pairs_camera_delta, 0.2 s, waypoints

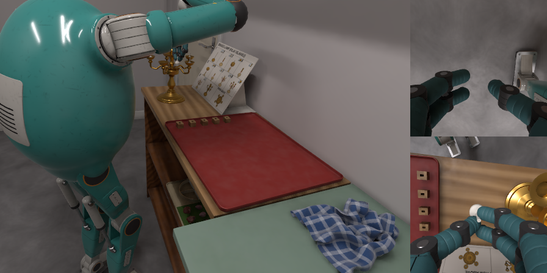R -110 -337 1109, -19 87 45, -52 -48 71, 0, tips 0 -6 144, 12 7 146, -12 3 145. L -643 194 1391, -8 87 49, 81 34 -48, 20, tips 0 19 146, 12 -18 147, -12 -18 147. Base. Camera 1314, 8 -88 -48

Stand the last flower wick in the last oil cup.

R: position x=-37 y=-37 z=+27 rotation rx=+0.7 ry=-1.7 rz=+0.0 thumb thumb_x=+0 thumb_y=+5 thumb_z=-3 index index_x=+0 index_y=-8 index_z=-4 middle middle_x=+0 middle_y=-3 middle_z=-2 | L: position x=+0 y=+0 z=+0 grip=+1 thumb thumb_x=+0 thumb_y=+0 thumb_z=+0 index index_x=+0 index_y=+0 index_z=+0 middle middle_x=+0 middle_y=+0 middle_z=+0 | base forward=+0 left=+0 turn_left=+0.0
